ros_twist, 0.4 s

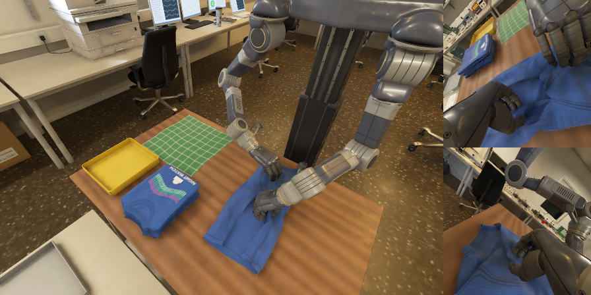R 252 -4 833, 1 37 -93, 2 93 37, 18, tips 15 31 124, 21 63 125, 4 63 125, -12 63 121, -28 65 109. L 409 71 826, -4 17 -98, -25 95 17, 18, tips 15 -30 124, 21 -63 125, 4 -63 125, -13 -63 121, -28 -65 109. Base. Camera 834 195 1514, -57 -46 -68, -63 77 1

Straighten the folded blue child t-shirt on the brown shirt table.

right_twist: {linear: {x: -0.001, y: -0.009, z: 0.002}, angular: {x: 0.00, y: 0.00, z: 0.00}}
right_gripper: {position: 0.024}
right_thumb: {thumb_x: 0.000, thumb_y: -0.007, thumb_z: 0.000}
right_index: {index_x: 0.000, index_y: 0.008, index_z: 0.000}
right_middle: {middle_x: 0.000, middle_y: 0.008, middle_z: 0.000}
right_ring: {ring_x: 0.000, ring_y: 0.008, ring_z: 0.000}
right_little: {little_x: 0.000, little_y: 0.008, little_z: 0.000}
left_twist: {linear: {x: -0.001, y: -0.005, z: 0.005}, angular: {x: 0.00, y: 0.00, z: 0.00}}
left_gripper: {position: 0.025}
left_thumb: {thumb_x: -0.001, thumb_y: 0.007, thumb_z: 0.000}
left_index: {index_x: 0.000, index_y: -0.008, index_z: 0.000}
left_middle: {middle_x: 0.000, middle_y: -0.007, middle_z: 0.000}
left_ring: {ring_x: 0.000, ring_y: -0.008, ring_z: 0.000}
left_little: {little_x: 0.000, little_y: -0.010, little_z: 0.000}
cmd_vel: {linear: {x: 0.000, y: 0.000}, angular: {z: 0.000}}
